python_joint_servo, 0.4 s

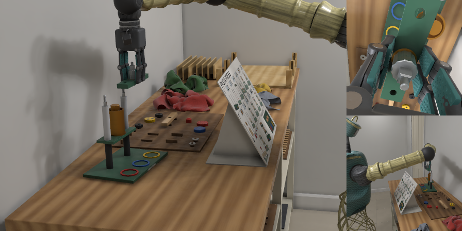R joints 111 37 74 84 -73 -89 -12, 848 -190 280, -1 0 -100, 83 -55 -1, 36. Torso joints 676. Base. Camera 1097 1525 643, -20 -94 -27, -97 22 -4
arm.servo_j([1.936, 0.639, 1.293, 1.462, -1.269, -1.552, -0.208])
arm.gripper.move(0.036)
torso.move(0.676)
base.move(0.000, 0.000, 0.000)

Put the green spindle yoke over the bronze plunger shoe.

arm.servo_j([1.898, 0.538, 1.304, 1.267, -1.274, -1.555, -0.270])
arm.gripper.move(0.023)
